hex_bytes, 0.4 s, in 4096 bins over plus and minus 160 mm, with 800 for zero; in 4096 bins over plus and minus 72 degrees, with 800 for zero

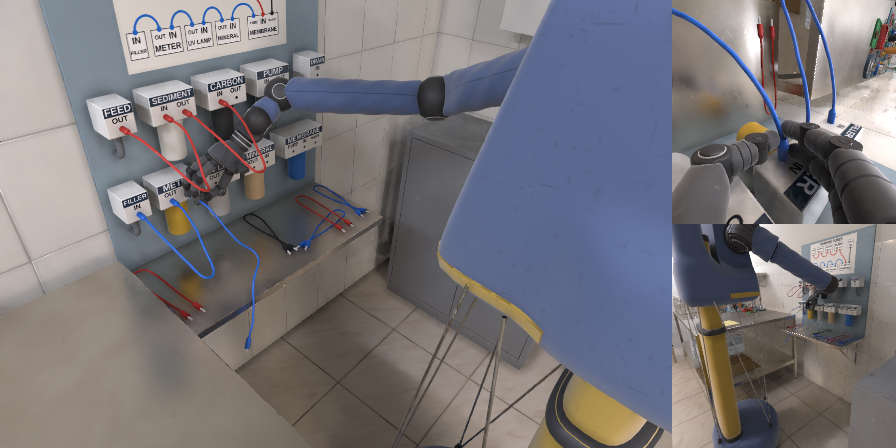R -353 659 1052, -62 67 -41, -47 -73 -49, 4, tips 0 -16 176, 15 5 177, -15 15 178. Base. Camera 1644, 3 57 82, 100 -4 0

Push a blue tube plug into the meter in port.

84D7F77F9800800800FFF8007DD80D80082680580081B80D800800800
